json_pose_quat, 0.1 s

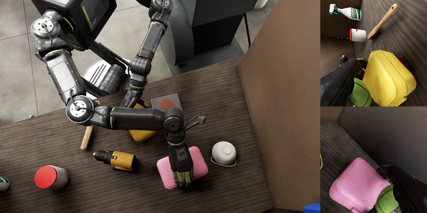R 650 -433 106, -3 -17 -99, 70 -70 10, 96, tips 15 -14 122, 21 112 120, 4 112 123, -12 111 120, -28 104 103. L 415 -320 85, 53 -32 -78, 58 81 6, 96, tips 15 13 122, 21 -114 119, 4 -113 123, -13 -107 121, -28 -104 102. Camera 618 -549 937, -15 34 -93, 92 39 0
{"right": {"position": [0.650, -0.433, 0.106], "rotation": [0.072, 0.922, 0.378, -0.044], "gripper": 0.096, "thumb": [0.015, -0.014, 0.122], "index": [0.021, 0.112, 0.120], "middle": [0.004, 0.112, 0.123], "ring": [-0.012, 0.111, 0.120], "little": [-0.028, 0.104, 0.103]}, "left": {"position": [0.415, -0.320, 0.085], "rotation": [0.320, 0.299, 0.896, -0.071], "gripper": 0.096, "thumb": [0.015, 0.013, 0.122], "index": [0.021, -0.114, 0.119], "middle": [0.004, -0.113, 0.123], "ring": [-0.013, -0.107, 0.121], "little": [-0.028, -0.104, 0.102]}}

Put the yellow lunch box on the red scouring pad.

{"right": {"position": [0.651, -0.433, 0.108], "thumb": [0.009, 0.006, 0.123], "index": [0.022, 0.102, 0.123], "middle": [0.004, 0.101, 0.125], "ring": [-0.012, 0.095, 0.124], "little": [-0.028, 0.104, 0.102]}, "left": {"position": [0.405, -0.332, 0.070], "rotation": [0.321, 0.299, 0.896, -0.073], "thumb": [0.011, -0.003, 0.124], "index": [0.021, -0.098, 0.123], "middle": [0.005, -0.092, 0.126]}}
